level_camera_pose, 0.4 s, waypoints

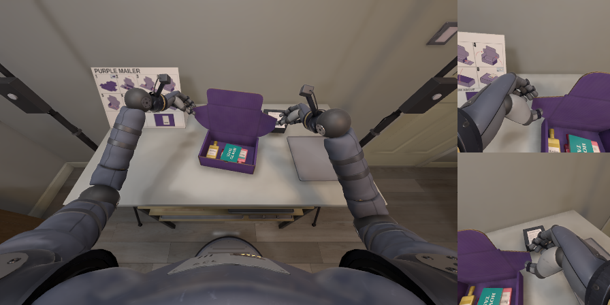R 202 405 447, -55 74 37, 56 0 83, 27, tips 15 26 124, 21 68 126, 4 68 125, -13 68 122, -27 71 109. L -153 420 525, 66 74 13, 19 0 -98, 27, tips 15 -26 125, 21 -68 125, 4 -68 126, -12 -68 121, -27 -71 109. Base. Head 0 54. Camera 920, 0 81 58, 100 0 0
R551601362445574537556500583027t500500500i500500500m500500500r500500500l500500500 L462605381566574513519500402027t500500500i500500500m500500500r500500500l500500500 B500500500 E500500

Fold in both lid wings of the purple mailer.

R546607365445575537556500583027i500500499 L464607382566574513519500402027i500501500 E499500
